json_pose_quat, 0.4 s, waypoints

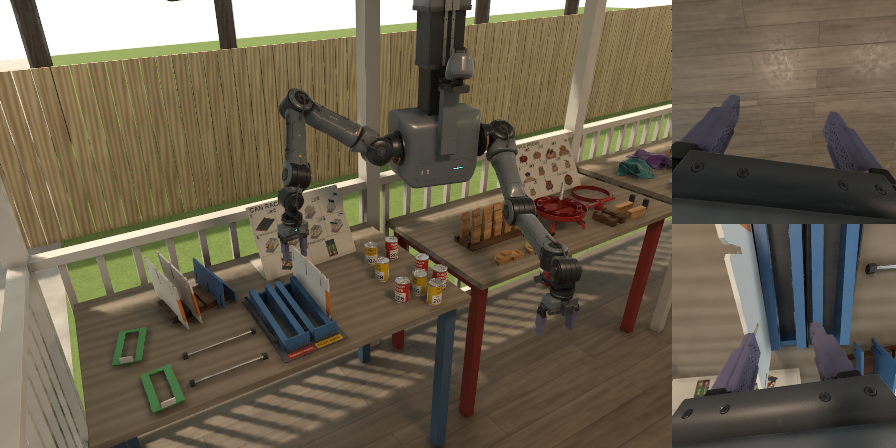R 248 -605 1025, 0 0 -100, 36 -93 0, 58. L 673 125 874, 0 0 -100, -1 100 0, 94. Base. Camera 1721 -791 1872, -87 20 -44, 24 97 -4
{"right": {"position": [0.248, -0.605, 1.025], "rotation": [0.002, 0.983, 0.185, 0.000], "gripper": 0.058}, "left": {"position": [0.673, 0.125, 0.874], "rotation": [0.000, 0.003, -1.000, -0.001], "gripper": 0.094}, "base": [0.000, 0.000, 0.000]}

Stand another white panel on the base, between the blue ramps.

{"right": {"position": [0.280, -0.744, 1.092], "rotation": [-0.001, 0.952, 0.308, 0.001]}, "left": {"position": [0.675, 0.126, 0.876], "rotation": [-0.001, 0.001, -1.000, 0.000]}}
